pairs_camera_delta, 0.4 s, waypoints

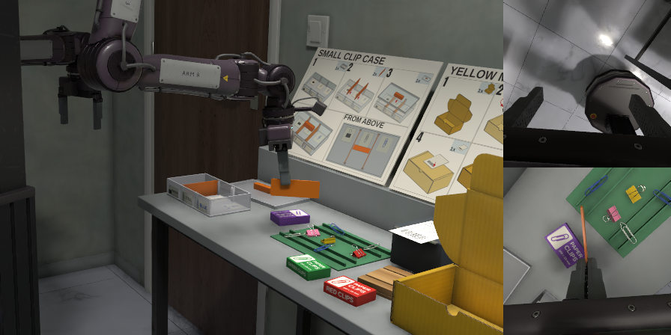R 71 23 1440, 11 97 22, -9 23 -97, 1. L -464 -123 1846, -4 97 24, 86 15 -48, 110. Base. Camera 1274, 4 -97 -24

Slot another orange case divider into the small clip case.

R: position x=-79 y=-19 z=+83 rotation rx=+1.1 ry=-21.2 rz=-5.3 grip=-1 | L: position x=+0 y=+0 z=+0 | base forward=+0 left=+0 turn_left=+0.0
